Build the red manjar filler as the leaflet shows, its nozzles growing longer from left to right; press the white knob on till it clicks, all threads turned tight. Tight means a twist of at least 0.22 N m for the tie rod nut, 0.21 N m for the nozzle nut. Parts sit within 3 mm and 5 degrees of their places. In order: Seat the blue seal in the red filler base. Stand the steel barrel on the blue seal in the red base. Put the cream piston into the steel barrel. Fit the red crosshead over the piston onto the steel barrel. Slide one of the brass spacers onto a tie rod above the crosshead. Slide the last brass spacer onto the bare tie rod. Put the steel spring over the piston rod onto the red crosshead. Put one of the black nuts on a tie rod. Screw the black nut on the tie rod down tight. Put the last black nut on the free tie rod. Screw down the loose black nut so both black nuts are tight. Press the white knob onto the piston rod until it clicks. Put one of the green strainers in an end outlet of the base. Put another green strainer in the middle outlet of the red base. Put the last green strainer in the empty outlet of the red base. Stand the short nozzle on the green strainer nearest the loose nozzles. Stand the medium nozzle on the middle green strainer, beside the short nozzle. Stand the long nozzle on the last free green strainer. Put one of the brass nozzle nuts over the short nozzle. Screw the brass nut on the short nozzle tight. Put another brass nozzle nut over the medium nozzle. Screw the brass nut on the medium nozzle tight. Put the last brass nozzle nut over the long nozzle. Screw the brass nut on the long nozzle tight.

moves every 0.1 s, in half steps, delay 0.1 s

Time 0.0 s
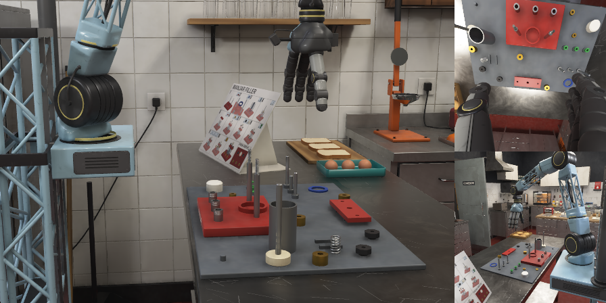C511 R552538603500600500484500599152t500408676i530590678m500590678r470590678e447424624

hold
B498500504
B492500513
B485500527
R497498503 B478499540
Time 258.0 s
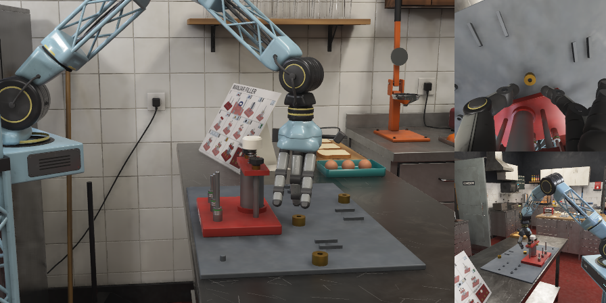C511 R544595588500600500474500403043t500466676i530625657m500532678r470625657e461458634

R497518499
hold
hold
hold
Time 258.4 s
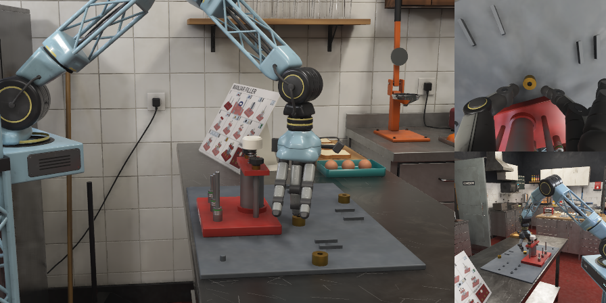C511 R544599588500600500474500403043t500466676i530625657m500532678r470625657e463460633

hold
R503508501
R503518501
R502530499
R500534500
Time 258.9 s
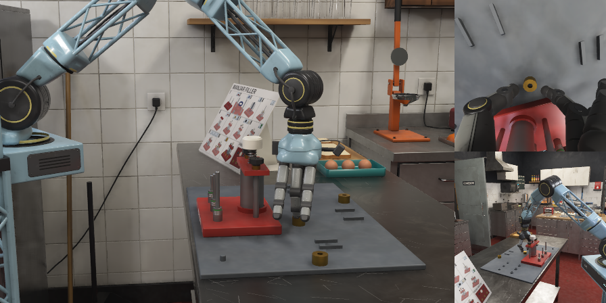C511 R545601588500600500474500403043t500466676i530625657m500532678r470625657e464461633

R500526500
R500516500
hold
hold
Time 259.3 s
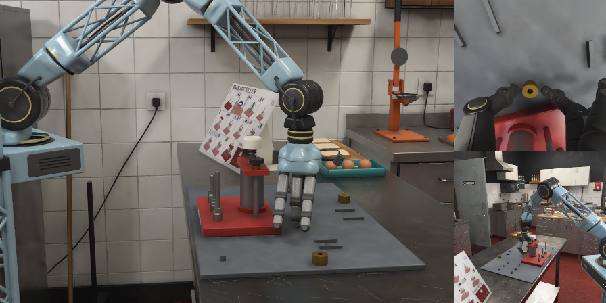C511 R545606588500600500474500403043t500466676i530625657m500532678r470625657e466464633

hold
R500500500
Rt500502500m500497500
Rt500505500m500494500
hold
Rt500505500m500494500
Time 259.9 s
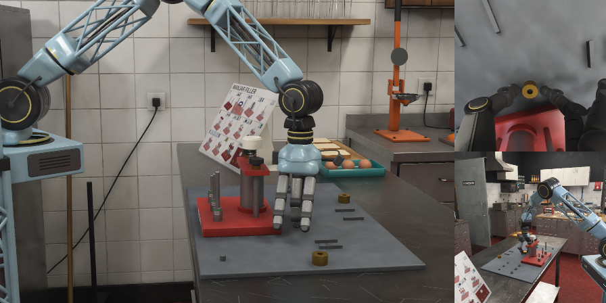C511 R545606588500600500474500403037t500468676i530625657m500528678r470625657e466464633

Rt500505500m500494500
Rt500505500m500494500
Rt500505500m500499500
Rt500503499i500499501m500494498
Rt500507497i500494505m500486495r500494505
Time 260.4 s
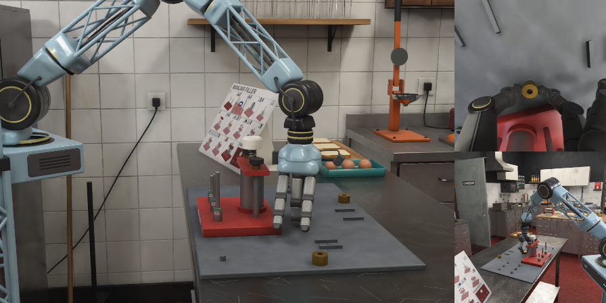C511 R545606588500600500474500403028t500473676i530625657m500524679r470625657e466464633

Rt500512495i500493506m500479491r500493506
R498498501t500513495i500493506m500478491r500493506
R498488501t500514496i500492506m500479492r500492506
R500474500i500492506r500492506
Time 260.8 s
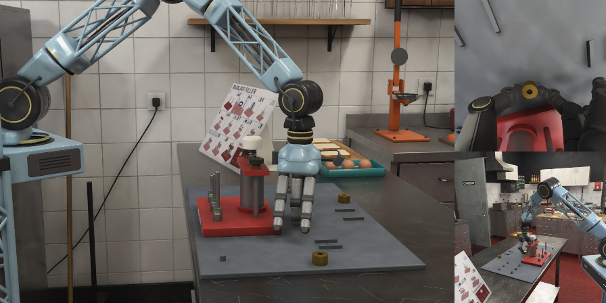C511 R544606588500600500474500403025t500474675i530618663m500522678r470618663e466464633

R500460500i500492506r500492506
R500446500i500492505r500492505
R500424500i500492505r500492505
R500406500i500493504r500492505
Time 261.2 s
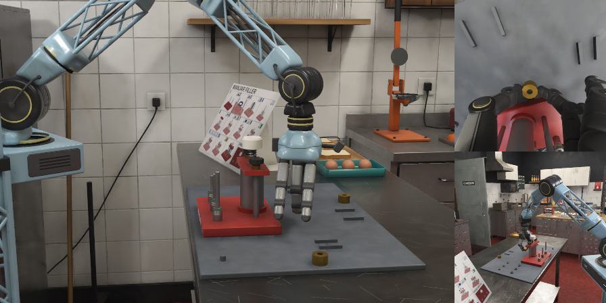C511 R545596588500600500474500403025t500474676i530608670m500522678r470608670e463460634

R498396501i500493504r500492505
R499394503
R498392501i500495502r500497502
R496394501501502502500
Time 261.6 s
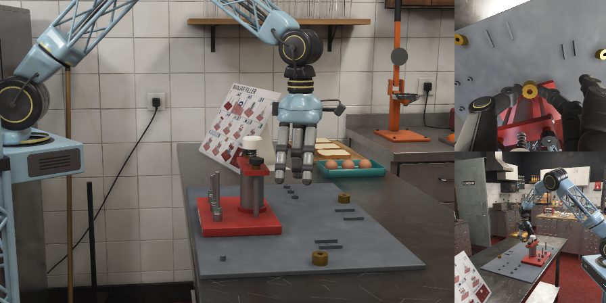C511 R544574588501600500474500403025t500474676i530601674m500522678r470600675e454452635

R482400510501506502500i500497501
R464408519500512500500i500496502r500501499
R436428530501520497500
R418454539501528497500e410442516
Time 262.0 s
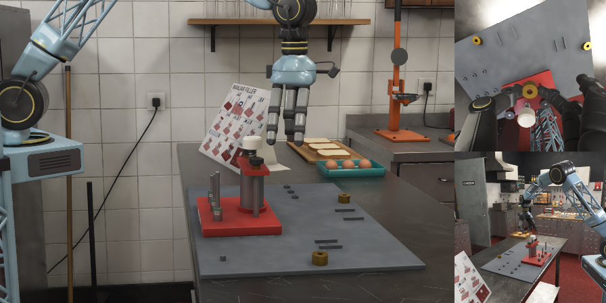C511 R539554591501600500468500405025t500474676i530596676m500522678r470600675e444443637

R408480547501532497500t500513495r500499500
R405494550501534497500r500497501
R403498550502534499500
R404498548502534499500r500496501
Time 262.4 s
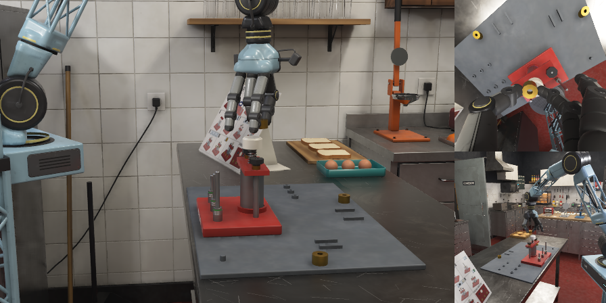C511 R520550601504600500446502416025t500474675i530595677m500522678r470598675e423431641

R406504545502532499500
R408514547503532497500
R419534541502528499500
R433556534502522499500
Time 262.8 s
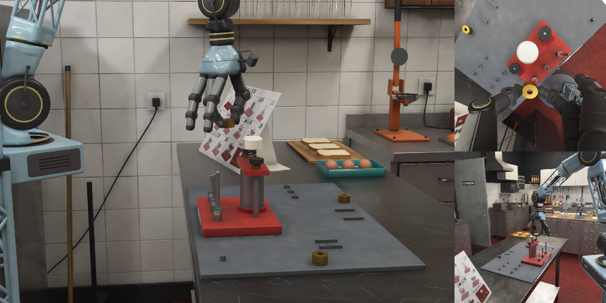C511 R500552611507600501428506431025t500474675i530594677m500522678r470595676e403423640

R459574523502514499500
R479584512500508500500
R493586505
R498580501501500502500
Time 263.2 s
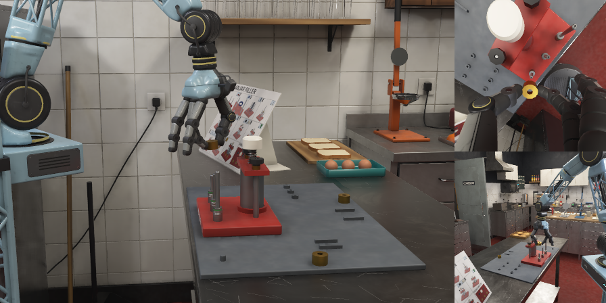C511 R492568615507600500421506438025t500474675i530594677m500522678r470595676e402423641

R497558499
R499536498
R501516502
R500506500
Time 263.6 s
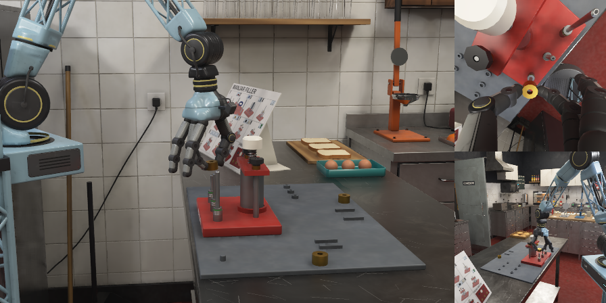C511 R492579615507600501422506438025t500474675i530594677m500522678r470595676e412426644

hold
hold
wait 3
R500506500
R500514500
